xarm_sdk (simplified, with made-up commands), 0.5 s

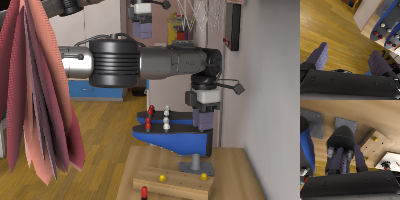R 665 -60 150, 0 0 -100, 19 -98 0, 22. L 544 297 361, 5 -4 -100, 13 -99 4, 94. Camera 375 -1044 500, 14 95 -27, 99 -15 -1
right.set_servo_cartesian([665.0, -60.4, 149.8, -179.9, -0.1, 11.1])
right.set_gripper_position(203)
left.set_servo_cartesian([544.5, 296.7, 361.3, 177.7, -2.3, 7.5])
left.set_gripper_position(850)

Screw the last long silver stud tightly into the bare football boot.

right.set_servo_cartesian([664.9, -60.7, 149.7, -179.9, -0.1, 11.1])
right.set_gripper_position(94)
left.set_servo_cartesian([544.5, 296.7, 361.7, 177.7, -2.3, 7.4])
